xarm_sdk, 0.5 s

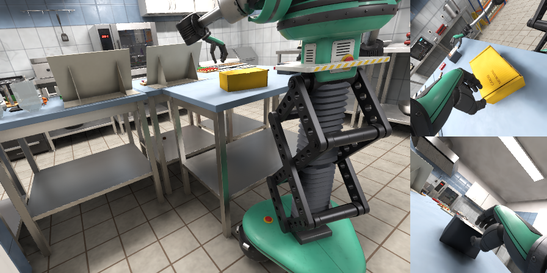R 650 -376 936, 81 26 -52, 49 18 85, 30, tips 15 25 124, 21 69 125, 4 69 125, -13 70 122, -27 72 109. L 540 210 1016, 0 -1 -100, 3 100 -1, 26, tips 15 -27 124, 21 -67 125, 4 -67 125, -13 -68 122, -28 -70 109. Base. Camera -669 563 1117, 90 -17 -40, -23 -97 -9
right.set_servo_cartesian([650.1, -376.3, 936.1, 121.6, 1.2, 108.3])
right.set_gripper_position(263)
right.move_thumb(15.3, 24.5, 124.3)
right.move_index(20.7, 69.2, 125.5)
right.move_middle(3.9, 69.3, 125.5)
right.move_ring(-12.6, 69.8, 121.5)
right.move_little(-27.4, 71.7, 109.0)
left.set_servo_cartesian([539.9, 209.6, 1016.2, -179.5, 0.2, 178.5])
left.set_gripper_position(229)
left.move_thumb(14.9, -26.6, 124.2)
left.move_index(21.0, -67.4, 125.4)
left.move_middle(3.8, -67.5, 125.4)
left.move_ring(-12.5, -68.0, 121.6)
left.move_little(-27.8, -70.4, 108.9)
base.move(0.0, 0.0, 0.0)

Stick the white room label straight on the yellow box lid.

right.set_servo_cartesian([650.2, -376.5, 936.1, 121.6, 1.2, 108.3])
right.set_gripper_position(134)
right.move_thumb(15.4, 31.4, 124.3)
right.move_index(20.7, 60.0, 125.5)
right.move_middle(3.9, 60.0, 125.5)
right.move_ring(-12.6, 61.6, 121.6)
right.move_little(-27.6, 63.4, 109.0)
left.move_thumb(14.6, -26.4, 124.2)
left.move_index(21.0, -67.6, 125.4)
left.move_middle(3.8, -67.7, 125.5)
left.move_ring(-12.5, -68.1, 121.6)
left.move_little(-27.7, -70.5, 108.9)
